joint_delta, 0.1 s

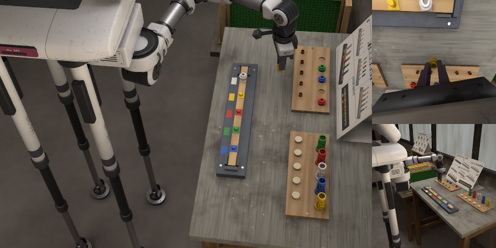R joints -77 97 79 109 80 98 131, 671 177 978, 0 1 -100, -27 96 1, 18. Torso joints 618. Base. Camera 683 -1177 2352, -16 60 -78, 98 18 -7

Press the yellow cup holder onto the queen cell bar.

R475497482595477500427491
